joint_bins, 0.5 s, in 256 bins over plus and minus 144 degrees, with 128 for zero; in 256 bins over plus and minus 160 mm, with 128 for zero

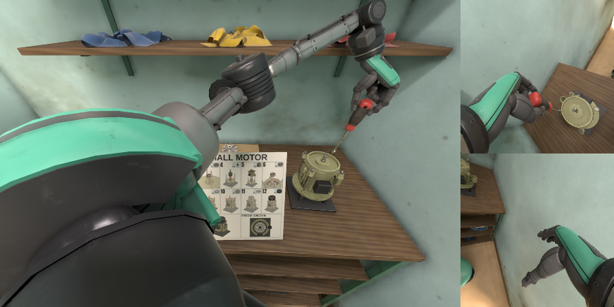R joints 112 106 -58 127 -72 99 -161, 259 -377 481, 0 0 -100, 99 14 0, 96, tips 15 -12 123, 21 106 124, 4 106 125, -13 107 122, -28 104 102. L joints 97 31 -70 42 101 -88 -51, 616 240 383, -1 9 -100, -44 89 9, 14, tips 14 -26 124, 15 -66 125, 7 -45 63, -10 -43 56, -22 -42 51. Torso joints 416. Base. Head 57 39. Camera 49 71 587, 42 65 -63, 84 -55 -1

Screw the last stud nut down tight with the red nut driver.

128 128 128 128 128 128 128 255 128 128 128 128 128 128 128 128 128 128 128 128 128 128 128 127 137 128 145 123 136 151 0 128 128 128 128 128 128 128 128 128 128 128 128 128 128 128 128 128 128 128 128 128
